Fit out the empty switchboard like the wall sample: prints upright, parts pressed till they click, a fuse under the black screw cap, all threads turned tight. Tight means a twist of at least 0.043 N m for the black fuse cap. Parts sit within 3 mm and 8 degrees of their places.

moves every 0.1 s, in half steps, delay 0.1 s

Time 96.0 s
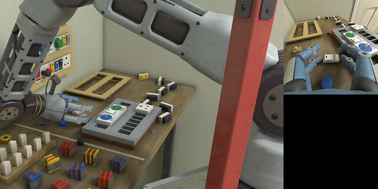C523 R459610472560543568575500434052t518466646i518534646m482534647r482466646e474507411

R509496509455500543500
R509498509455500541500t500501500i500498500m500498500r500501500
R509502511453500541500t500505500i500495500m500495500r500504500
R507502512457500541500t500508500m500495500
R505500508472500526500t500505500i500495500m500495500r500504500
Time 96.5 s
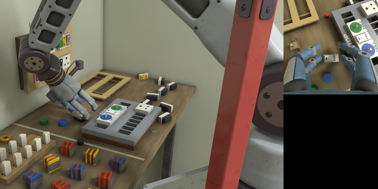C523 R461611474536584540575499434049t518467646i518532646m482532647r482467646e491486419

R500500502489500511500t500505500i500495500m500495500r500504500
Ri500495500m500495500r500504500
R500498500t500504499i500494499m500492498r500506499
R502486500t500515495i500478492m500475491r500524493
R504470496500498500500t500525489i500465483m500461481r500539483
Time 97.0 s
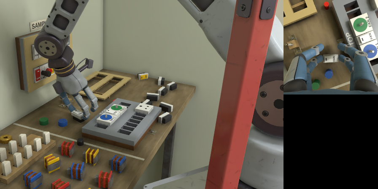C523 R461611475526592529575500434033t518475646i518525646m482528647r482470646e497482422

R517450479500490500500t500522490i500469484m500460481r500540482
R533440458502482500500t500487505i500518507m500498501r500505500
R554446436502472500500r500506500
R567464421500464500500m500497501r500507500
R567486421498464500500r500508500
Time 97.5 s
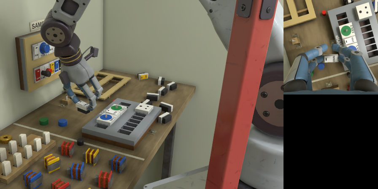C523 R467600467522592533582501443018t518481645i518515644m482528647r482471647e506470414

R555504432496468500500m500493499
R533516458496480498500m500492498r500508499
R515516481m500491498r500509498
R504512496m500490498
Rm500489497r500510497
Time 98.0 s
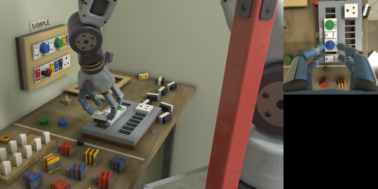C523 R479600453514592535593500463032t518476646i518524646m482529648r482472648e514462407

hold
Rm500488497r500511497
Rm500487497r500512497
hold
R498500502m500486496r500513496
Rm500485496r500514496
hold
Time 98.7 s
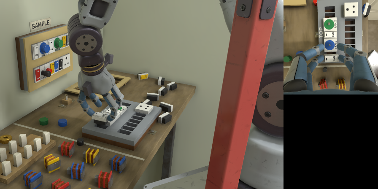C523 R479600453514593535593500463032t518476646i518524646m482528647r482472647e513462407

Rm500484495r500515496
Rm500483495
Rr500516495
R502504502m500482495
R502514506496500500500r500517495
R503518508m500481494r500518495
R502514506496500500500
R502510502m500480494r500519494
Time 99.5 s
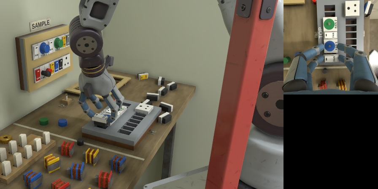C523 R479603454514593533593499463032t518476646i518524646m482528647r482472647e512463409

R500508500m500480494r500520494
R500508500m500479494
R500506500r500521494
R500506500m500478493
Rr500522493
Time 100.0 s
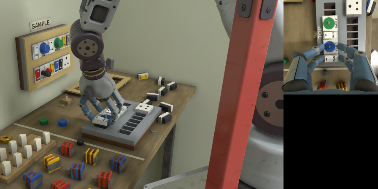C523 R479605455514594533593499463032t518476646i518524646m482528647r482472647e511464410

Rm500477493
Rr500523493
Rm500476493r500524493
R500504500
R500508500m500475492r500525492
R500512500
R502514500m500474492r500526492
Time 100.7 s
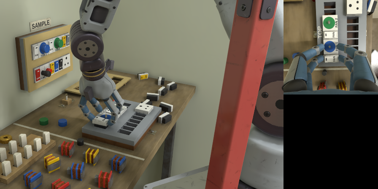C523 R479605455514594532593499463032t518476646i518524646m482527647r482472647e511465410

R502514500
Rm500473492r500527492
R500506500
R500500498m500472491r500528491
R500498498t500495500i500505500m500476492r500524492
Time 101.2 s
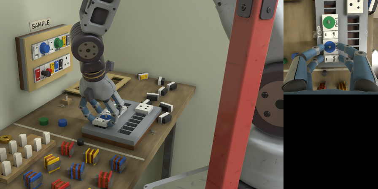C523 R479606455514594532593499463032t518476646i518524646m482527647r482473647e510465411

Rt500491500i500508500m500480493r500520493
Rt500489500i500511500m500485494r500515494
Rt500489500i500511500m500490495r500510495
R500502500t500491500i500510500m500494497r500506497
Rm500497498r500504498
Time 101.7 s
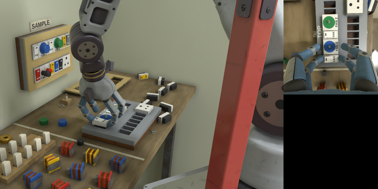C523 R479606455514593533593499463057t518463646i518536646m482528645r482472645e510465410

Ri500504500m500499499r500501499
Rm500501500r500499499
Rm500503500r500497500
Rm500505501r500495501
Rm500508501r500492501
Rm500509501r500491501
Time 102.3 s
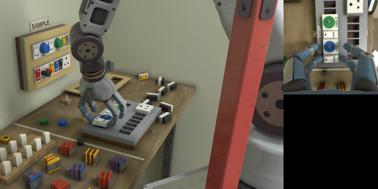C523 R479606455514593533593499463066t518459646i518541646m482533645r482467645e510465410

Rm500507501r500493501
Rm500505501
hold
Rm500501500
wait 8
R502492500500500504500t500504500i500496500m500497500r500504500
R502486498500500506500t500507500i500493500m500493500r500507500
